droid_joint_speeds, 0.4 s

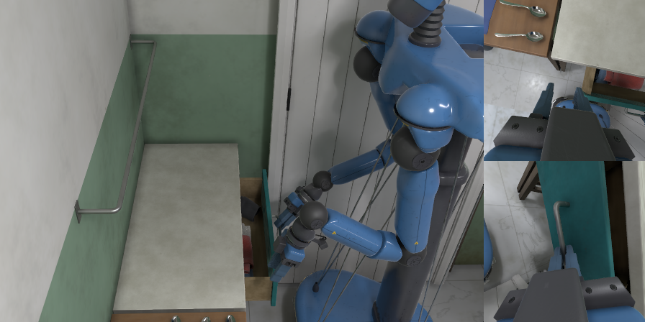R joints -11 -36 107 23 -25 -103, 331 -130 688, 68 30 -67, 70 0 72, 10. L joints 1 -16 139 -3 -99 -2, 392 235 871, 41 7 -91, 3 -100 -6, 41. Torso joints 626. Base. Camera 543 1187 2014, -4 -79 -62, -100 4 2

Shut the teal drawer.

[0.07, 0.17, -0.16, 0.22, 0.11, -0.30, 0.93, 0.00, 0.00, 0.00, 0.00, 0.00, 0.00, 0.56, 0.000, 0.000, 0.000, 0.000]
